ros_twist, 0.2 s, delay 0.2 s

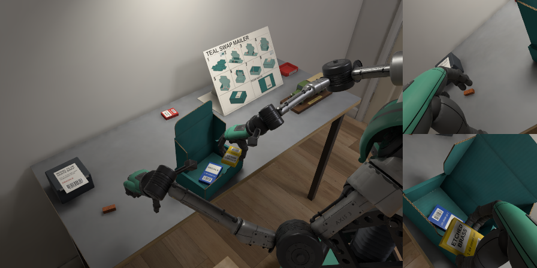R 478 112 118, 2 0 -100, 99 15 2, 47, tips 15 15 124, 23 77 125, 6 77 126, -10 43 56, -22 42 50. L 562 444 162, 9 -3 -100, -96 28 -9, 81, tips 15 1 124, 24 -95 125, 7 -95 125, -10 -40 66, -21 -39 60. Base. Camera 85 839 919, 44 -61 -65, -81 -59 0

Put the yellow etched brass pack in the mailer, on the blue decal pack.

right_twist: {linear: {x: 0.003, y: 0.002, z: 0.000}, angular: {x: 0.02, y: 0.03, z: -0.02}}
right_gripper: {position: 0.032}
right_thumb: {thumb_x: 0.000, thumb_y: 0.000, thumb_z: 0.000}
right_index: {index_x: 0.000, index_y: 0.000, index_z: 0.000}
right_middle: {middle_x: 0.000, middle_y: 0.000, middle_z: 0.000}
right_ring: {ring_x: 0.000, ring_y: 0.000, ring_z: 0.000}
right_little: {little_x: 0.000, little_y: 0.000, little_z: 0.000}
left_twist: {linear: {x: 0.000, y: 0.000, z: 0.000}, angular: {x: 0.00, y: 0.00, z: 0.00}}
left_gripper: {position: 0.081}
left_thumb: {thumb_x: 0.000, thumb_y: 0.000, thumb_z: 0.000}
left_index: {index_x: 0.000, index_y: 0.000, index_z: 0.000}
left_middle: {middle_x: 0.000, middle_y: 0.000, middle_z: 0.000}
left_ring: {ring_x: 0.000, ring_y: 0.000, ring_z: 0.000}
left_little: {little_x: 0.000, little_y: 0.000, little_z: 0.000}
cmd_vel: {linear: {x: 0.000, y: 0.000}, angular: {z: 0.00}}
